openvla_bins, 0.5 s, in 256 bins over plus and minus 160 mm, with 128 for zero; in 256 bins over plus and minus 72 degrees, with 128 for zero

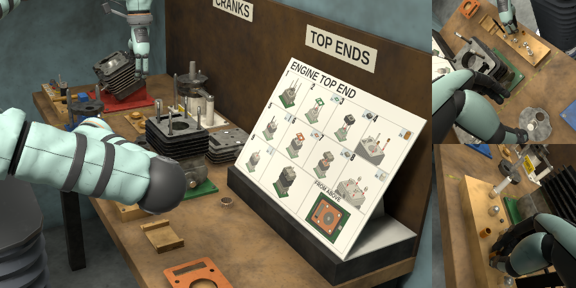R -231 109 1252, -1 90 44, 38 -40 83, 4, tips 13 32 104, 20 50 105, 6 48 105. L -212 -199 1412, -24 63 74, -39 -76 53, 48, tips 13 -9 105, 20 -70 105, 5 -70 105. Base. Camera 1477, 2 -90 -44

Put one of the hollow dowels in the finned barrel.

135 97 116 128 128 128 0 128 128 128 128 128 128 128 128 128 128 128 128 128 128 128 152 128 128 128 128 128 128 128 128 128 128 128 128
